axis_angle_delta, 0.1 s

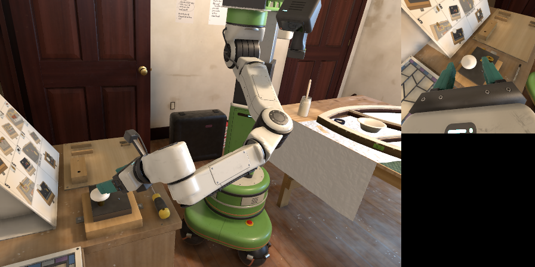R 882 -176 151, -10 -82 -56, -100 7 7, 62. Base. Camera 1368 221 592, -85 -29 -43, -36 93 8

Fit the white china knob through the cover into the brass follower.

done
